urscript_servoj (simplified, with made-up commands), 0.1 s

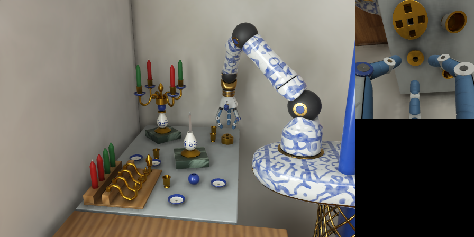R joints 22 41 -40 104 35 48 -46, 346 -367 864, 1 0 -100, 84 -55 1, 52, tips 0 -34 146, 29 17 146, -30 17 147. Torso joints 512. Base. Camera 258 1178 1395, 21 -93 -30, -98 -21 -3
servoj([0.3919, 0.7122, -0.6948, 1.8067, 0.6047, 0.8407, -0.8070])
rq_move(162)
set_thumb([0.000, -0.034, 0.146])
set_index([0.029, 0.017, 0.146])
set_middle([-0.030, 0.017, 0.147])
set_torso([0.512])
set_base([0.000, 0.000, 0.0000])

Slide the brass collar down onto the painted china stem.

servoj([0.3903, 0.7151, -0.6981, 1.8061, 0.6108, 0.8414, -0.7965])
rq_move(161)
set_thumb([0.000, -0.033, 0.147])
set_index([0.030, 0.017, 0.146])
set_base([0.000, 0.000, 0.0002])
